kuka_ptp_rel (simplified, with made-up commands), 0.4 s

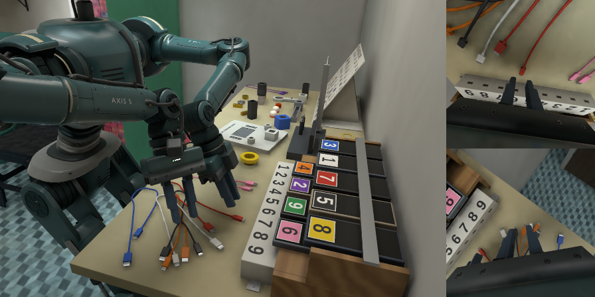R joints 114 55 -122 133 69 -83 119, 394 -261 109, 32 -27 -91, -65 -76 0, 24. L joints 91 -5 -104 88 -113 77 -85, 447 -114 59, 41 -3 -91, 7 100 0, 21. Torso joints 348. Base. Camera 620 -718 503, -28 85 -45, 95 31 1

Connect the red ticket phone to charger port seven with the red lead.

L: PTP_REL {A1 -1.00, A2 0.33, A3 -1.38, A4 -0.14, A5 -1.73, A6 -1.90, A7 -0.81}
